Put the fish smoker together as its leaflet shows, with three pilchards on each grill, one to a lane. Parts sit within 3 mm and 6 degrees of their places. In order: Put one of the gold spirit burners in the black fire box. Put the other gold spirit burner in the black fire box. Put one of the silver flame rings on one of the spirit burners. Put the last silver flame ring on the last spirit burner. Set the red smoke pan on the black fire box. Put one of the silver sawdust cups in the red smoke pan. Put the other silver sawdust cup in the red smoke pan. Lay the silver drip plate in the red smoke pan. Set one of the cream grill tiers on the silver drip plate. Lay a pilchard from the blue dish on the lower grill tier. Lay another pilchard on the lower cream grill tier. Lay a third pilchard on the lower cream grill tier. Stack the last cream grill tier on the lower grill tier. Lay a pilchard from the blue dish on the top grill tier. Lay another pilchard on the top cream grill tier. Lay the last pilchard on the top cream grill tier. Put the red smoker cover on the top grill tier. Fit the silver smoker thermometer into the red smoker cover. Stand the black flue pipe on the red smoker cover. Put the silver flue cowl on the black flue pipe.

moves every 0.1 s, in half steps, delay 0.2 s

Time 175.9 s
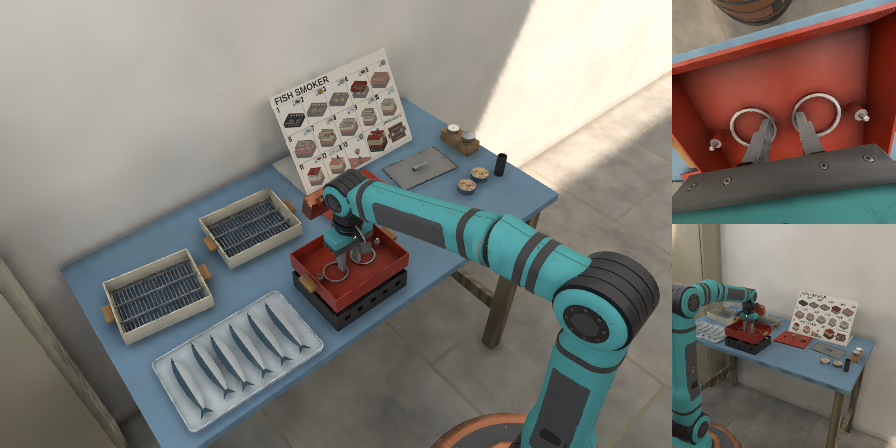C545 R497762473500600500421500439034

R503518499
hold
hold
hold
R503500499500500500510
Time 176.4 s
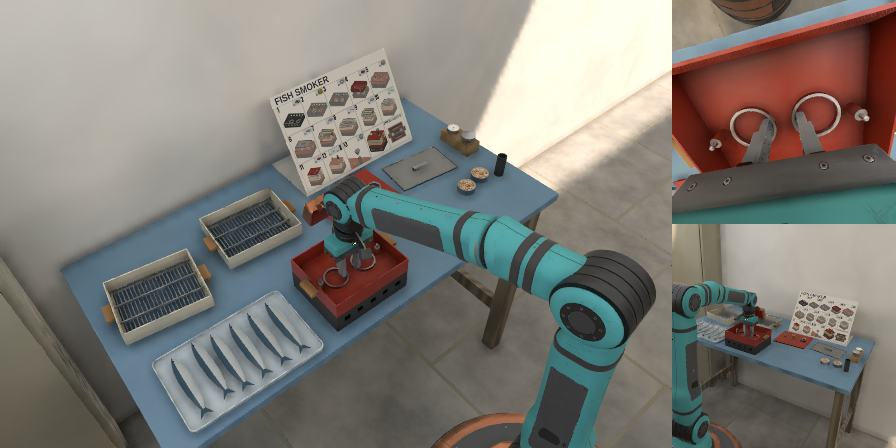C545 R497767473500600500421500439034

hold
hold
hold
hold
R501498498
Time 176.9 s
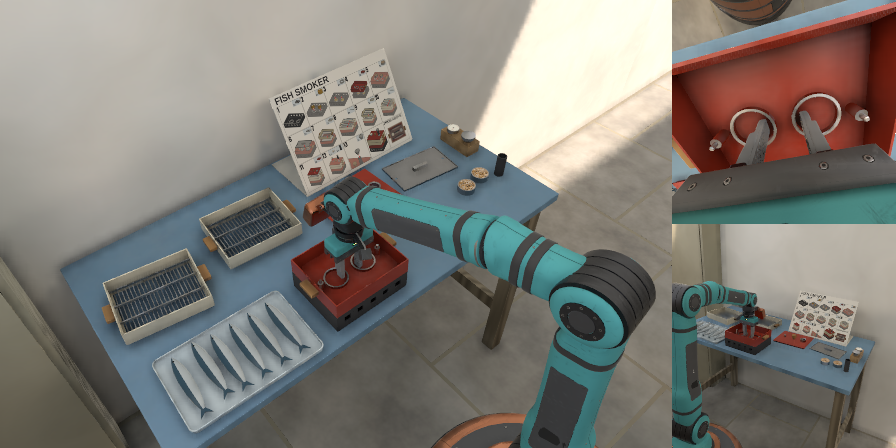C545 R497767473500600500421500439044

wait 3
R503476499500496500500
R506454502500492500500
R516424514500482500500
R533410531500472500522
R558416557500462500500
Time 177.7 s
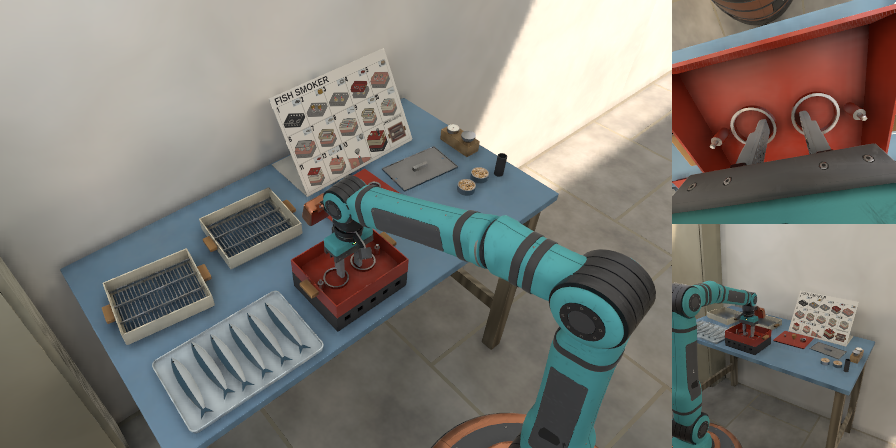C545 R497766473500600500422500438044

R581436578500456500500
R597460592500454500500
R604476601500454500500
R609490605500454500500
R611498606500454500500
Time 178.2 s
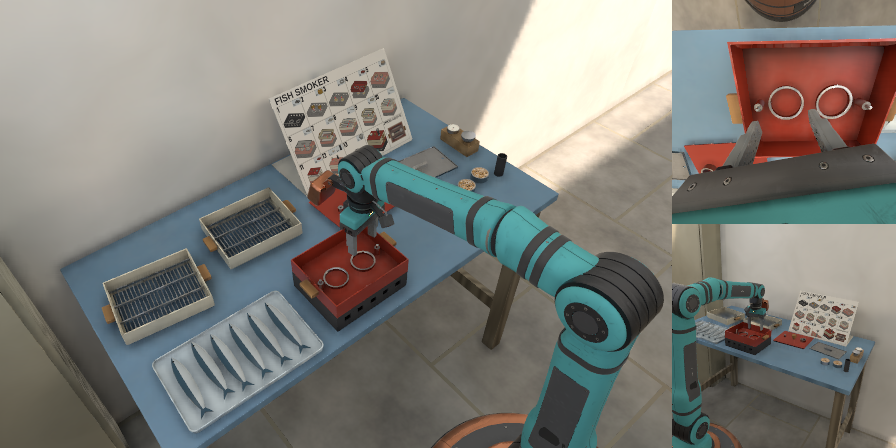C545 R507752483500600500438500422066

R610504607502454501500
R608508607503454499500
R608512607503454499500
R609514605501452498500
R609516605501452498500
